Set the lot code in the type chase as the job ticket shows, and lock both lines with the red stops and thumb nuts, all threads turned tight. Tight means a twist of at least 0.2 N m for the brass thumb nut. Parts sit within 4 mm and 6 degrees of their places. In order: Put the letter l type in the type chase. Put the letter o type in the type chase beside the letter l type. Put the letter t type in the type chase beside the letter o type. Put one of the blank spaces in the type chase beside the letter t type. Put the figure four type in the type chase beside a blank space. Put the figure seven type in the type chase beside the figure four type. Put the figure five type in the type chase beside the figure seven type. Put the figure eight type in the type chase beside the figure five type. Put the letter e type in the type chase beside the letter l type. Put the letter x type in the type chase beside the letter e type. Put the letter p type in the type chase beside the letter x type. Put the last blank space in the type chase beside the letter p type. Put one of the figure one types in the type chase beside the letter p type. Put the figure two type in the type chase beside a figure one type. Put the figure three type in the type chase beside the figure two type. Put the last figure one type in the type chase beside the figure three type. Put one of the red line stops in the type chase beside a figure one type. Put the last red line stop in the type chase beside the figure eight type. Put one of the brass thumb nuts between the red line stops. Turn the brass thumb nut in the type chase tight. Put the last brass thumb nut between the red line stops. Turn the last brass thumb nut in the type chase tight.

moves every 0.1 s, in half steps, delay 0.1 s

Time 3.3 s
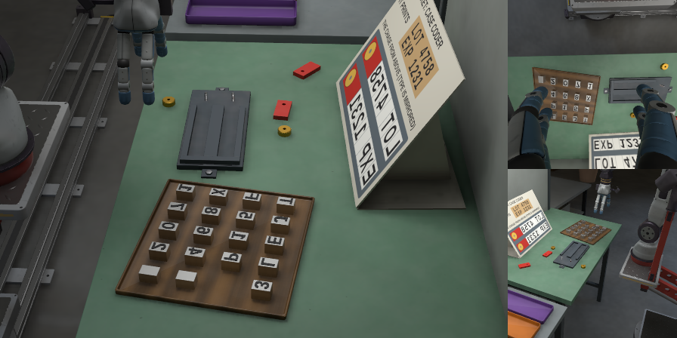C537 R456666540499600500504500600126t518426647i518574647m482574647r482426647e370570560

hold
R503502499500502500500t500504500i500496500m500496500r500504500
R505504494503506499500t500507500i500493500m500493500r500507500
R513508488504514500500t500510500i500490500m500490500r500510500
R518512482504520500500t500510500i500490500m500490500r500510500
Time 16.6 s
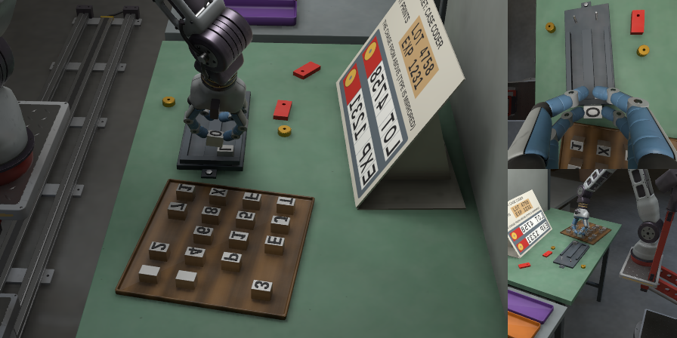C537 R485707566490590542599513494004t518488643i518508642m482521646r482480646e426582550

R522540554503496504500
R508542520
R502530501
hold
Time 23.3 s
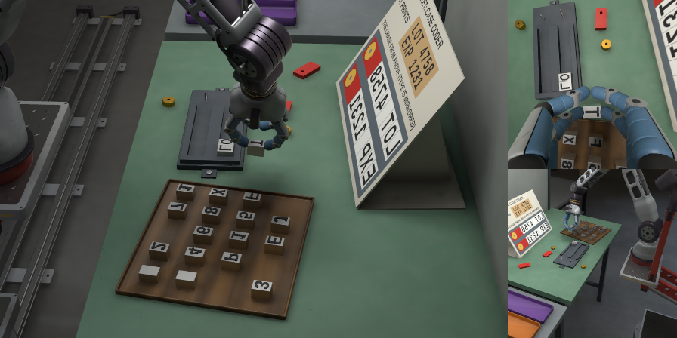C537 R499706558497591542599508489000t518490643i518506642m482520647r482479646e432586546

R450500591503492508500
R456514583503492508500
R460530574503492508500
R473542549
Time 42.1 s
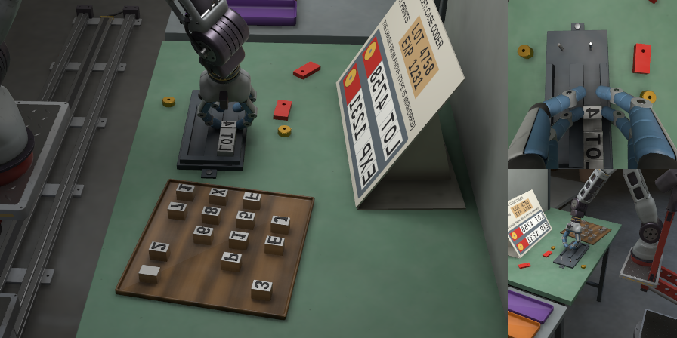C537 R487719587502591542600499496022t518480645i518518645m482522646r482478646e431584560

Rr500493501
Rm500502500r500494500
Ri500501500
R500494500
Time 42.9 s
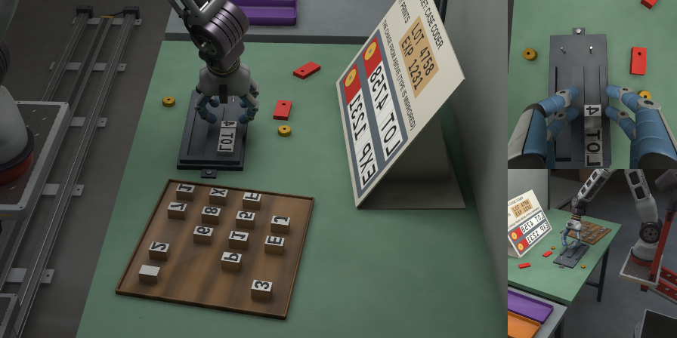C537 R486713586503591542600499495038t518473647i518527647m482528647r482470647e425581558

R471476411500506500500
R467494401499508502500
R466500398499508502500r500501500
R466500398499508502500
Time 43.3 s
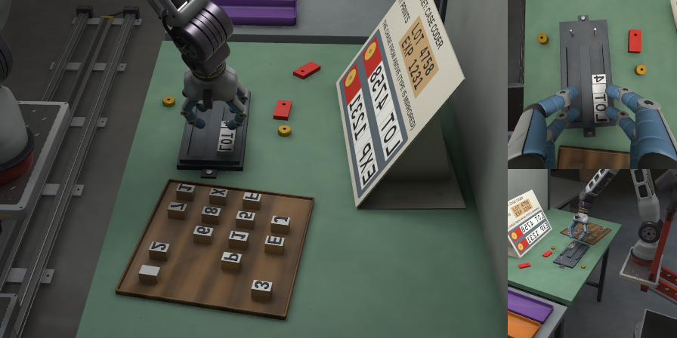C537 R481709567505591542600500490038t518473647i518527647m482528647r482472646e418578550

R466500398500508500500
R466502398499506502500
R465502400499506502500
R467506401497508501500
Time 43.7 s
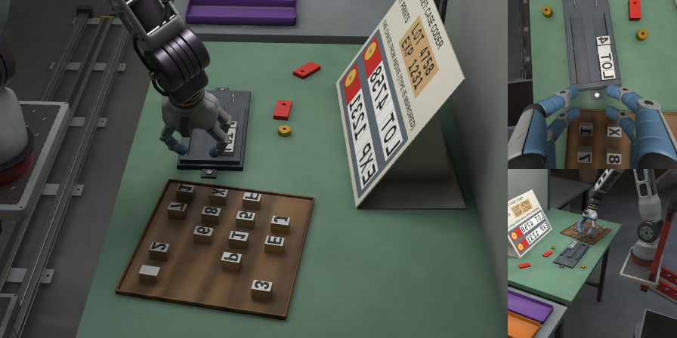C537 R474709546506590542599500485038t518473647i518527647m482528647r482472646e415578541

R468514403497508501500
R473528419
R485538454500502500500
R495536484
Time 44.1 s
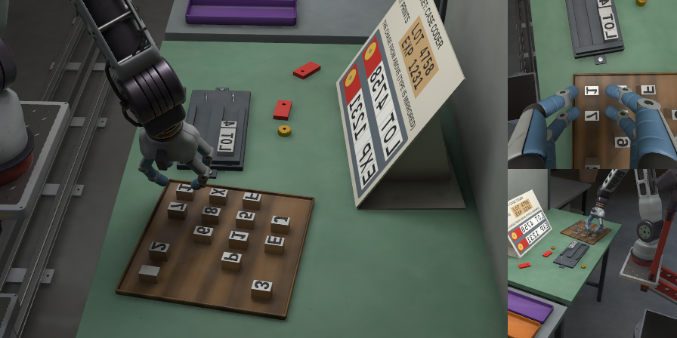C537 R468712528508590542598500481038t518473647i518527647m482528647r482472646e416580532

R499520497
hold
hold
R503516499t500502500i500498500m500499500r500501500
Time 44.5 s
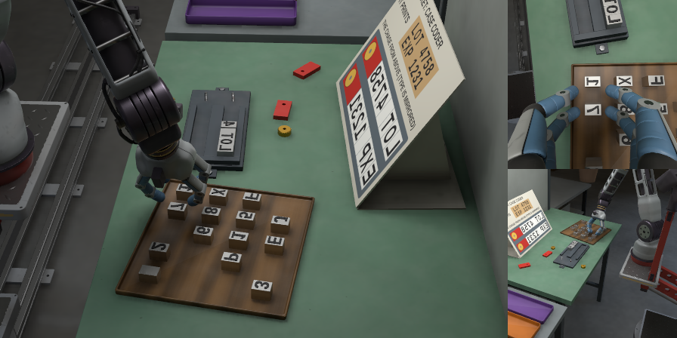C537 R467716527508590542598500481038t518473647i518527647m482528647r482472646e417581531

R501528498t500505500i500495500m500495500r500504500
R501526498t500508500i500492500m500492500r500508500
R500512500t500505500i500495500m500489500r500510500
Rt500506500i500494500m500495500r500505500
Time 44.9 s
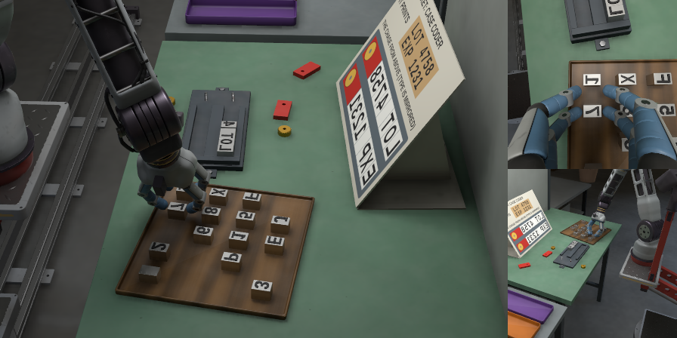C537 R468720527508590542598500481025t518479647i518521647m482521647r482478647e420583529

R500500500t500505500i500494500m500500499r500499500
R500484500t500503499i500495498m500495498r500505498
R501462503t500505498i500492497m500489497r500511497
R505438516t500506497i500490495m500485495r500515495
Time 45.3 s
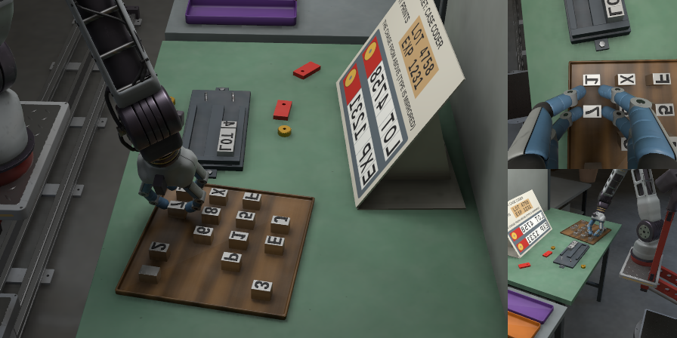C537 R468717527509591542598500480014t518484646i518515645m482521646r482478647e418582531

R512428535499500502500r500515495
R521444564500496504500i500495498
R529472589501494507500
R534492602501492507500
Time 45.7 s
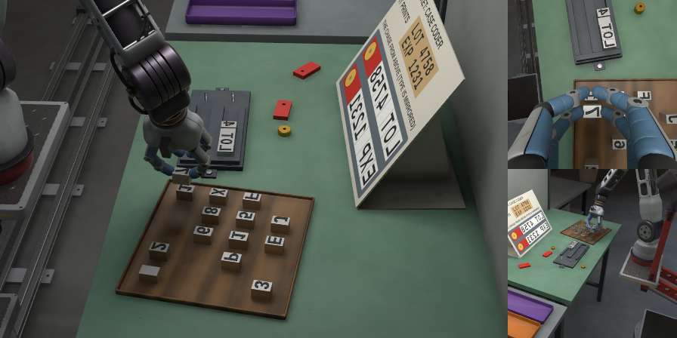C537 R472706539505591541598502483001t518489644i518507642m482520646r482479646e413577541

R533498604501492507500
R534500602504492506500
R534500602504492506500
R534500602502494505500
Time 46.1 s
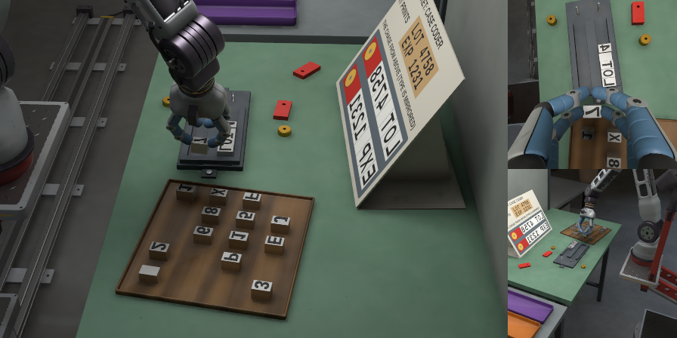C537 R478706560498591542599508488001t518489644i518507642m482520646r482479646e418578549

R533500604502494505500
R534500602504494506500
R534504602504492506500
R531516594502494505500
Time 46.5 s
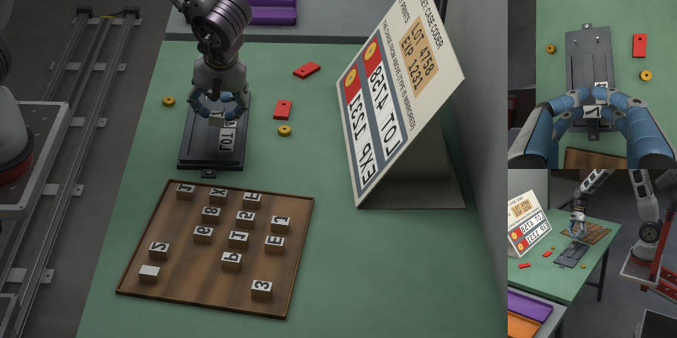C537 R485706582491590542599512493001t518489644i518507642m482520646r482479646e425581557

R526532582502494505500
R516542548
R506542519
R500526500
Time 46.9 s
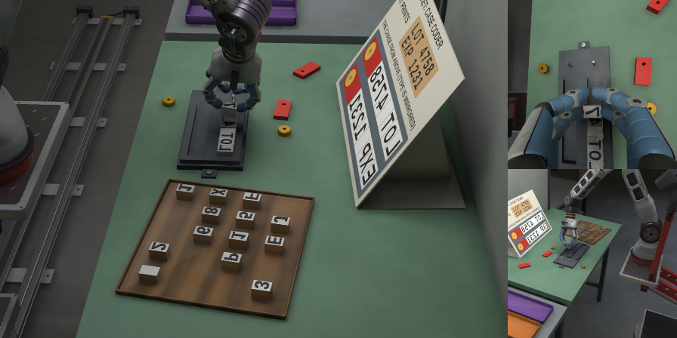C537 R488713593488590542599515496001t518489644i518507642m482520646r482479646e432585562

hold
hold
hold
R501500498
R501504498
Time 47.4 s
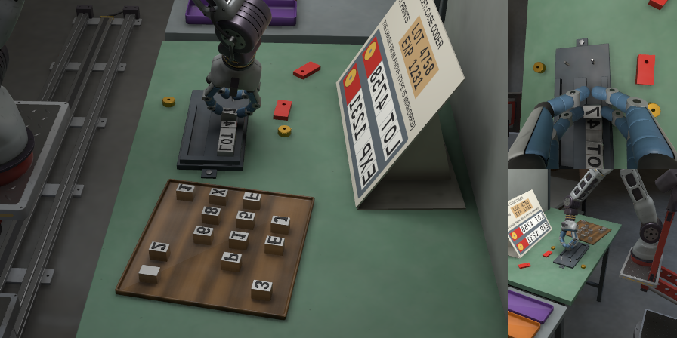C537 R488715593488590543599515496001t518489644i518507642m482520646r482479646e434586562

R503508499
R504508500
R504508500501500498500
R499506497500500491500
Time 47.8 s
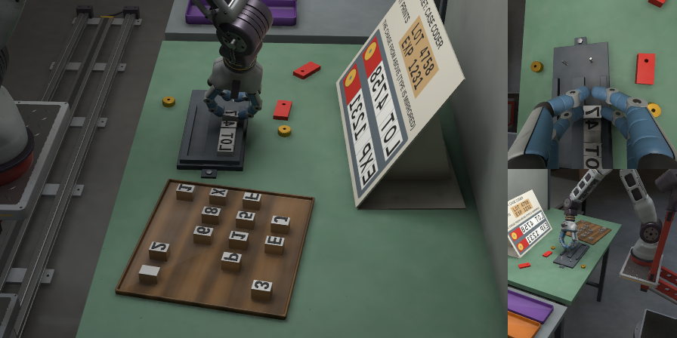C537 R489716593488590543599515496001t518489644i518507642m482520646r482479646e436587562

R494508495499500484500
R494506495498500481500
R493508496498500481500
R495506497500500487500
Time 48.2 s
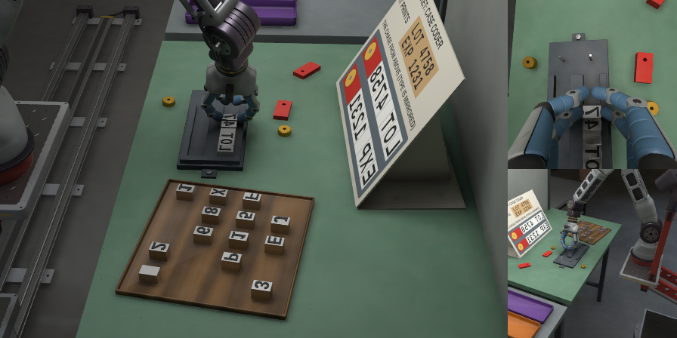C537 R488718592499591542600503496001t518489644i518507642m482519646r482479646e432585562

hold
hold
hold
Rt500498500i500503501m500489496r500512496
Rt500492502i500510503m500497499r500504499
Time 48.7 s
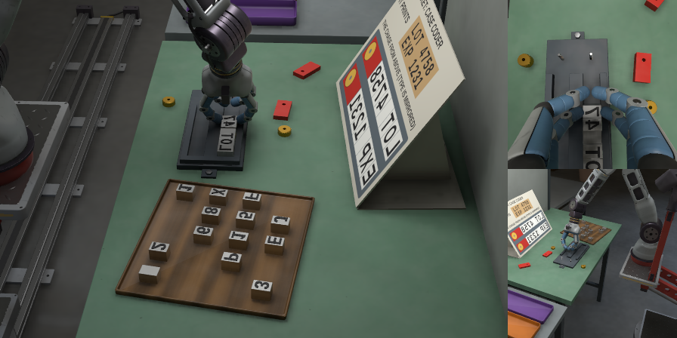C537 R488719592501591542600500496002t518489644i518507642m482520646r482479646e432585562

Rt500485503i500518504m500505500r500496500
Rt500485502i500518503m500507500r500494500
R500500500m500508500r500494500
Rt500496500i500506501m500505500
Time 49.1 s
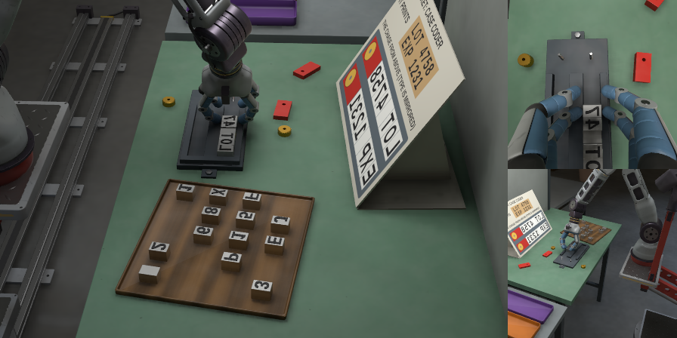C537 R488719592501591542600500496035t518473646i518525646m482526646r482474647e432585562

Rm500502500r500498500
hold
R500490500
R500472500
R503456481
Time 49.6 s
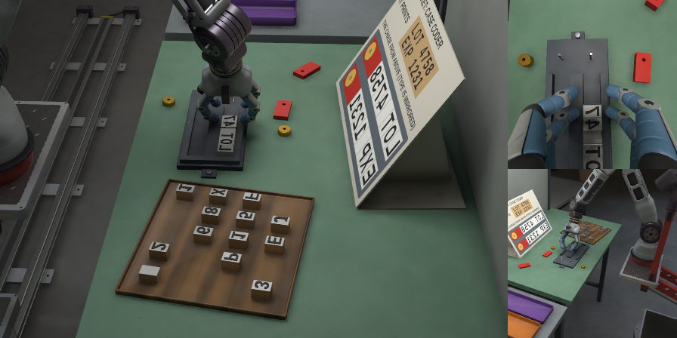C537 R487717592501591542600500496039t518472646i518527647m482528646r482472647e430583562

R505452454498502499500
R509462424500506500500
R511480407500508500500
R514496397500506500500
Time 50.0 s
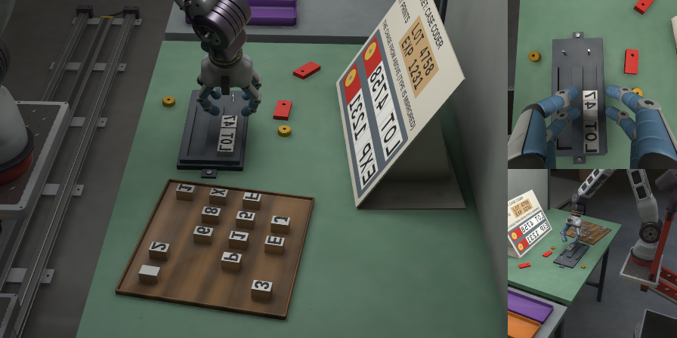C537 R489709581503591542600500493039t518472646i518527647m482528646r482472647e425581555

R514500397500506500500
R514500397499506502500
R514500397497508501500
R514502397498506499500
